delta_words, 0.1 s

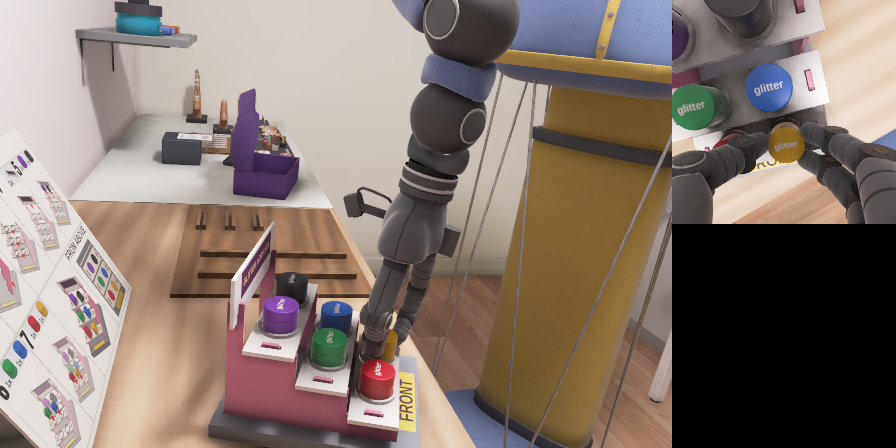R 90 332 558, -12 99 2, 42 4 91, 29, tips 0 -26 177, 15 26 178, -15 25 178. Base. Camera 1198, 3 34 94, 100 -10 0

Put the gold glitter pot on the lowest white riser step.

R down 5 tipaway 0 close 15t500510497i500492498m500491497 B500500500
